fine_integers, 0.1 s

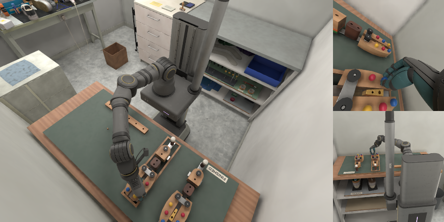R 583 284 73, -4 1 -100, 50 86 -1, 8, tips 13 29 105, 18 50 106, 3 49 105. Base. Camera 630 386 773, -49 -30 -82, -59 80 7
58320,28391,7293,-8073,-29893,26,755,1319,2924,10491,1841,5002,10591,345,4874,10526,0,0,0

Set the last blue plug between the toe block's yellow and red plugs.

58327,28417,6923,-8068,-29898,34,0,1416,4020,10136,1750,4196,10332,383,4501,10337,-8,5,3
